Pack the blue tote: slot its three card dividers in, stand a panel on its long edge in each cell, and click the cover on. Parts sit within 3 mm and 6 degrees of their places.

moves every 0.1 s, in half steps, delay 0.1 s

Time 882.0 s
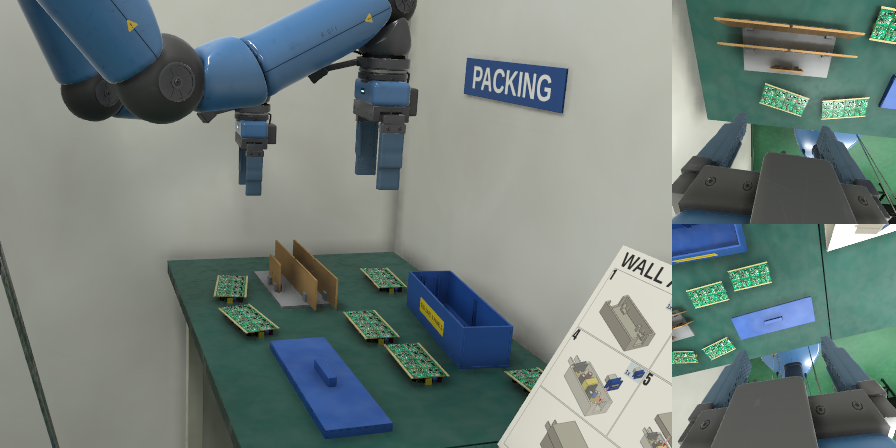C514 R518557509500600500524500403094e455524467 L465585619500600500524500403094e408537564

hold
L499500493500504500500
L497498484500508500500
L493498456500522500500
L487500418500538500500
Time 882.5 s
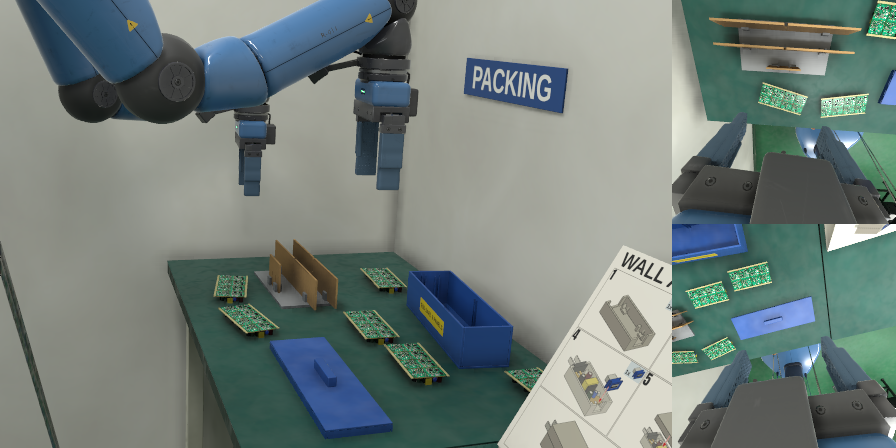C514 R518557509500600500524500403094e455524467 L464585615500600500515500401094e406538561

R499498498 L483500390500552500500
L481500375500560500500
L482500370500564500500
L482500370500564500500
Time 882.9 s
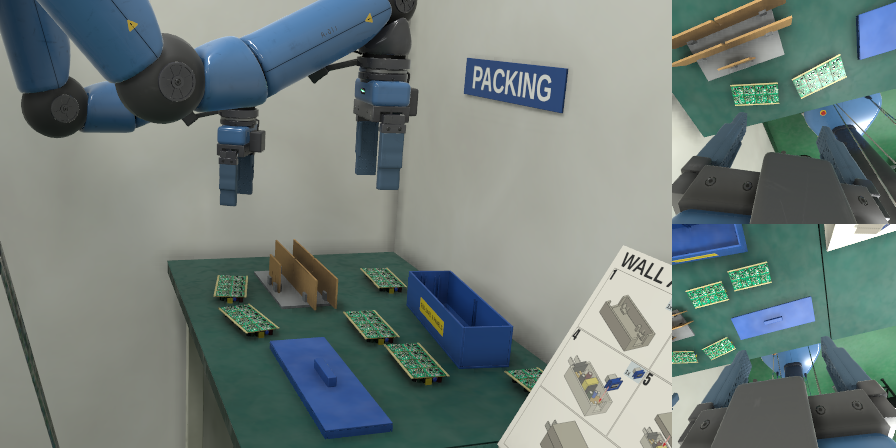C514 R518557509500600500524500403094e455524467 L461585588500600501472501404094e394543547

L482500370498564501500
L480500371497564500500
L482500370497564500500
L482500370498564501500
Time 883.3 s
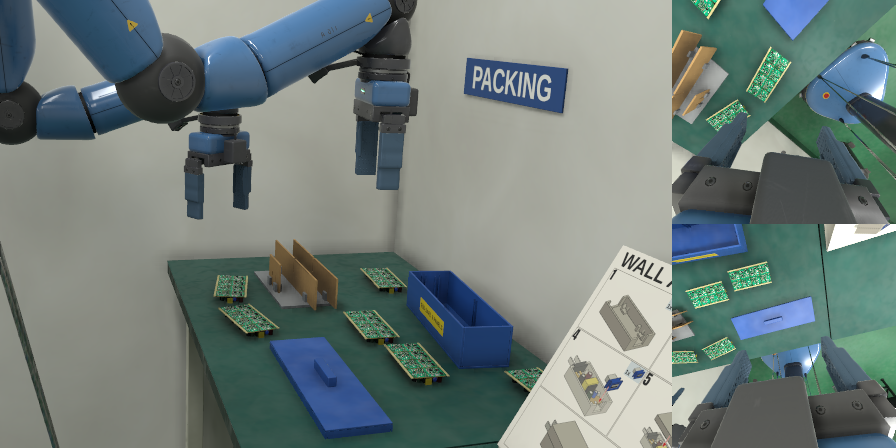C514 R518557509500600500524500403094e455524467 L457585560500600501430501429094e381544540

L482502370498562501500
L483504371497562500500
L484510391497554500500
L490514421497540500500
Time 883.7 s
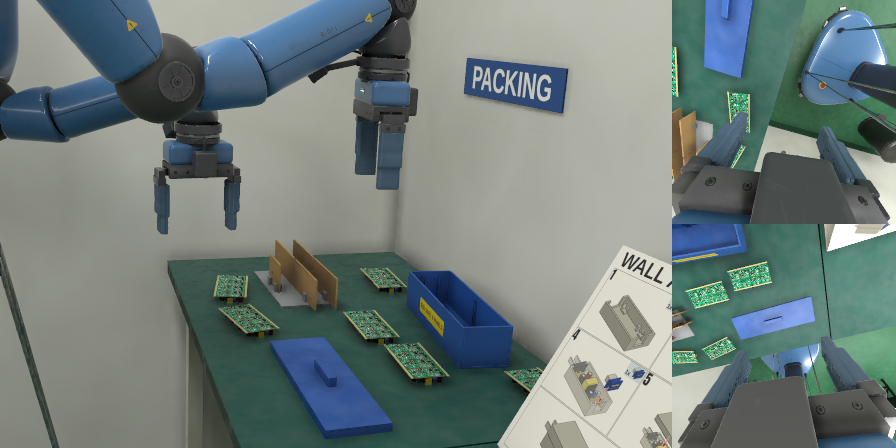C514 R518557509500600500524500403094e455524467 L453586533500600501406500466094e375544541

L495512451497522500500
L498506480498508501500
L500502494500502500500
hold
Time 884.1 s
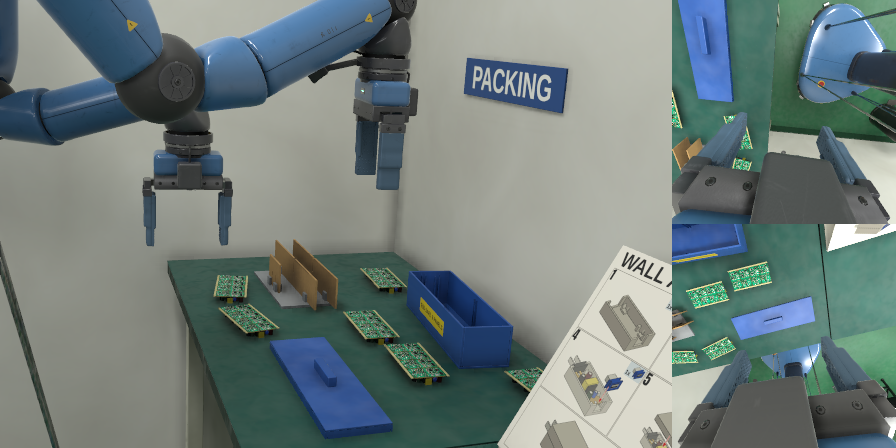C514 R518557509500600500524500403094e455524467 L452587527500600500403500477094e375544541

L500500500
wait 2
B502502500
B506508502
B512517503
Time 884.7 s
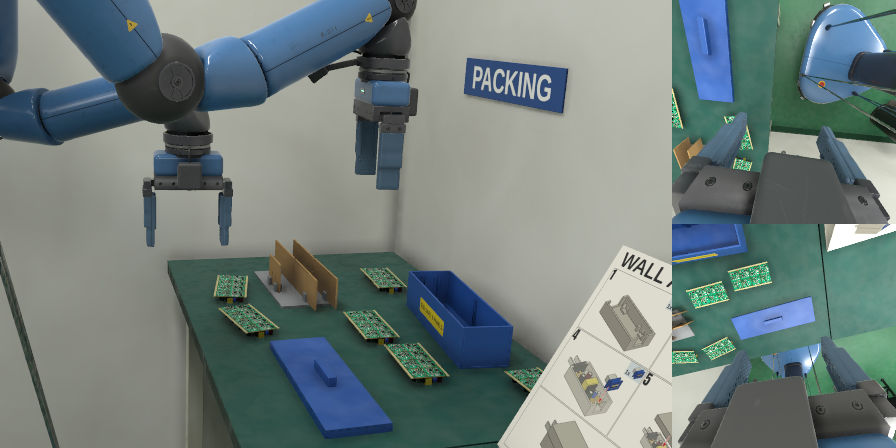C514 R518557509500600500524500403094e456524468 L452587528500600500403500476094e375544543

B518525504
B523532506
B527538507
B530543508
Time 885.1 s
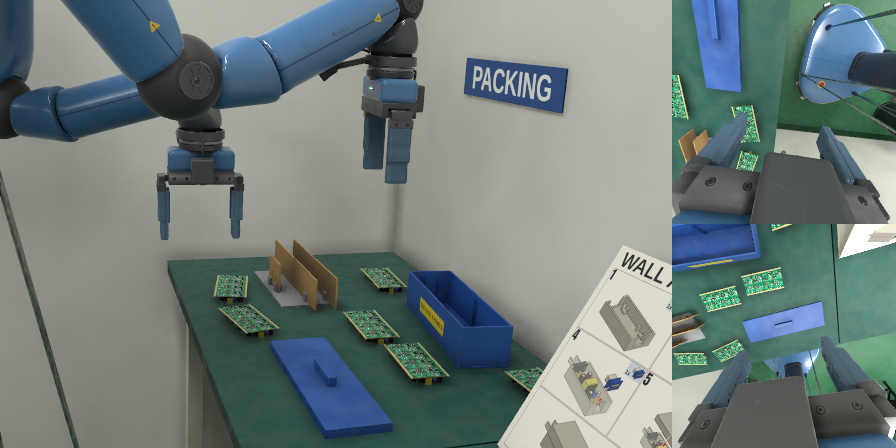C514 R523557525500600500525500403094e462524485 L457587542500600501403500475094e380544558

B532545508
B533547509
B533547509
B532546508
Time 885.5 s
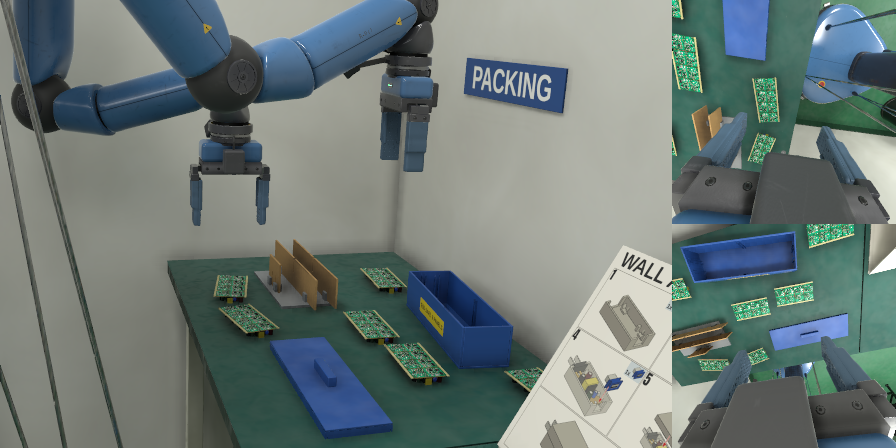C514 R531557552500600500528500404094e471524511 L465587568500600500404500472094e388544582

B530543508
B527539507
B524534506
L498498494500500500500 B520527505
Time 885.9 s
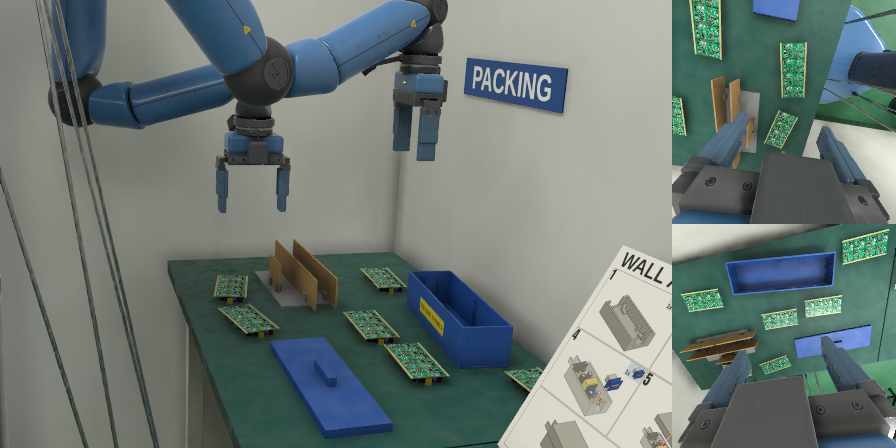C514 R538558578500600500530500405094e478524533 L471588592500600500405500470094e393544602

B515520504
B508512502
hold
hold
